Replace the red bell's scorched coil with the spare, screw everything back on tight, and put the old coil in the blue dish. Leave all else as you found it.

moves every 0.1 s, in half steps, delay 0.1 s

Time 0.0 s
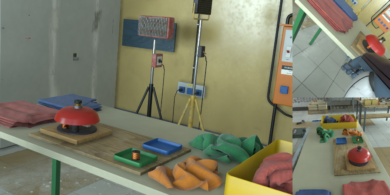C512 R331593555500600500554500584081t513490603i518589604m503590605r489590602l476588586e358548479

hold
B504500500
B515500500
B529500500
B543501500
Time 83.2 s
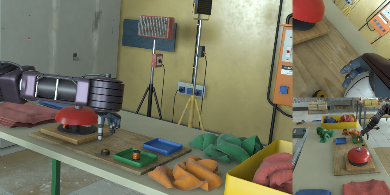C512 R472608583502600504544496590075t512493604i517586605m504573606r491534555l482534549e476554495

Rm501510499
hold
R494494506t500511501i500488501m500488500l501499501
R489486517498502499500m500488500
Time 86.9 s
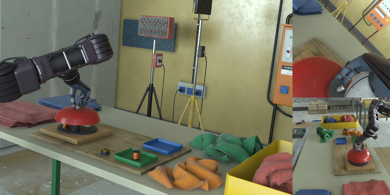C512 R438596639501600500559500581028t513518604i520558605m505558605r491533554l482533549e462532567

Ri497480493m499482492r500500498l501500498
R498502499m500482492r500500498
R498500499r500500498l500500498
R498486499
R498468499i497479493r500500498l500500498
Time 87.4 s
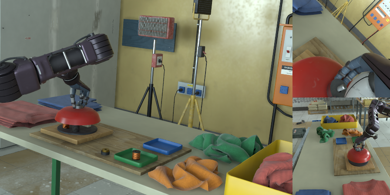C512 R438596639500600500559500581026t513519604i520558605m504558605r492533551l482533546e462532567

R497448501t503533486i498481494m501483493r500500498
R499436497t504537484i497480493m500482492l500501498e495462484
R510434494502500501500r500501498
R526438489
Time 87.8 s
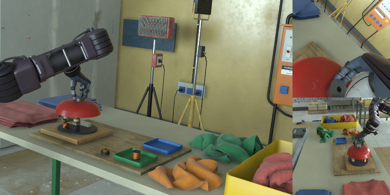C512 R439585638500600500559500581026t512519604i519557605m504558605r492533549l482534544e461526563

R553448478503500504500l500501499
R573456469
R588468463503500504500
R593480462r500501500l500501500e536512429
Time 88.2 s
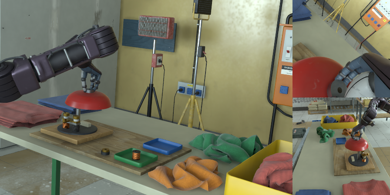C512 R453577633497600502559500581026t512519604i519557605m503558605r492534548l482534543e468526551

R596496461504500502500e533518431
R593512462504500502500e531528439
R584534466503500504500e528538447
R573556469503500504500t504536484r499501499e524540456
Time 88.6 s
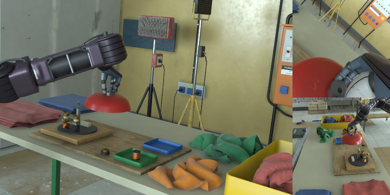C512 R471579626495600504559500581026t512519604i519557605m503558605r492535548l482535543e474529540

R556576476
R539584482504500502500
R522584489
R510574494504500502500
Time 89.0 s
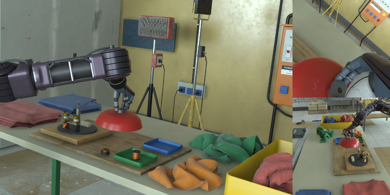C512 R482595622493600505559500581026t512519604i518557605m503558605r491536547l481535543e478539534

R502556496
R499536497501500503500
R496516498
hold
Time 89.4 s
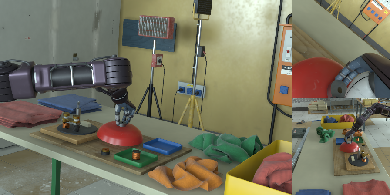C512 R483607621491599506559500581026t512519604i518557605m503558605r491536547l481535543e479546534

Rt503536484m501481492r500501500
hold
hold
hold
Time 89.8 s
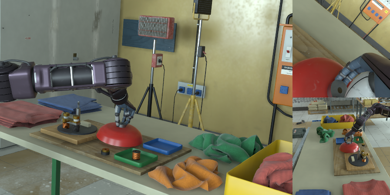C512 R483607621491599506559500581026t511520604i519557605m504559605r491536547l481535543e479546534

hold
R498492499
hold
hold
